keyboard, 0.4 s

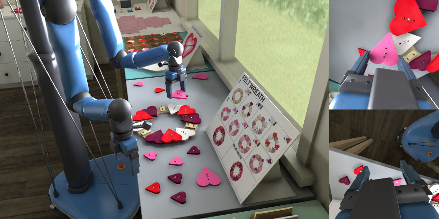R -163 729 814, 0 100 0, -64 0 77, 90. L 27 729 1322, 0 100 0, -75 0 -67, 82. Base. Camera 795, -2 53 85, 100 4 0

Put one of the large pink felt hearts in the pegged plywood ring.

L> a64 f9 s39 e28 x1
